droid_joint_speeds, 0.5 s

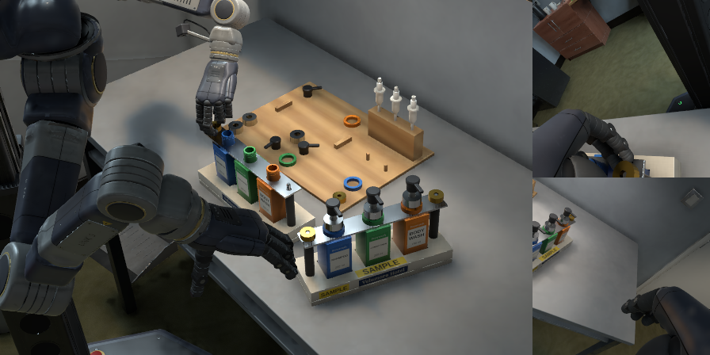R joints 106 57 -40 99 81 -108 -35, 270 -521 385, 0 0 -100, 98 20 0, 96, tips 15 -12 123, 21 106 124, 4 106 125, -13 107 122, -28 104 102. L joints 69 56 -106 99 91 -80 -89, 309 167 145, 0 0 -100, 51 86 0, 22, tips 15 -28 125, 24 -65 125, 7 -65 126, -10 -40 65, -22 -39 59. Torso joints 704. Base. Camera 212 -1287 1160, 10 77 -63, 98 -19 -7

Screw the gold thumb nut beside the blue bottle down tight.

[0.01, -0.01, 0.00, 0.01, 0.00, 0.00, -0.01, 0.00, 0.000, 0.000, 0.000, 0.000, 0.000, 0.000, 0.000, 0.000, 0.000, 0.000, 0.000, 0.000, 0.000, 0.000, 0.000, -0.83, 0.23, 0.01, -0.28, 0.06, -0.55, -1.11, 0.95, 0.000, -0.013, -0.003, -0.001, 0.008, -0.001, 0.000, 0.007, -0.001, 0.000, -0.001, -0.010, 0.001, -0.001, -0.006, 0.002, 0.000, 0.000, 0.000]
